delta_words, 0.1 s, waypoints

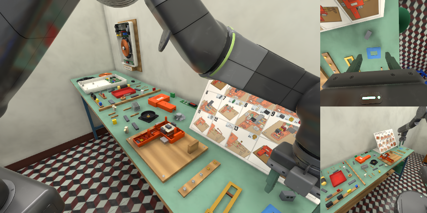R 259 342 182, 0 100 1, 51 1 -86, 66. Base. Camera 402, -3 47 88, 100 5 0

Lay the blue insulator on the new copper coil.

R down 44 cw 1 B500500500
